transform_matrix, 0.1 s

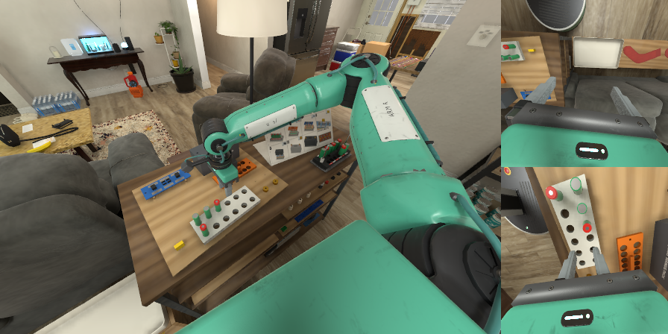R 480 -127 140, -1 0 -100, 99 15 -1, 33. L 405 350 366, 0 0 -100, 0 100 0, 110. Base. Head -28 45. Camera 127 -37 598, 63 -33 -71, -46 -89 0
right matrix: -0.147 0.989 -0.006 0.480 0.989 0.147 -0.001 -0.127 0.000 -0.006 -1.000 0.140; gripper: 0.033
left matrix: -1.000 0.000 -0.003 0.405 0.000 1.000 -0.001 0.350 0.003 -0.001 -1.000 0.366; gripper: 0.110
base: 0.000 0.000 0.000
head: -0.481 0.785

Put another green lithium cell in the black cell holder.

right matrix: -0.147 0.989 -0.008 0.478 0.989 0.147 -0.002 -0.075 -0.001 -0.008 -1.000 0.131
left matrix: -1.000 0.000 -0.001 0.405 0.000 1.000 -0.001 0.351 0.001 -0.001 -1.000 0.366
head: -0.479 0.785
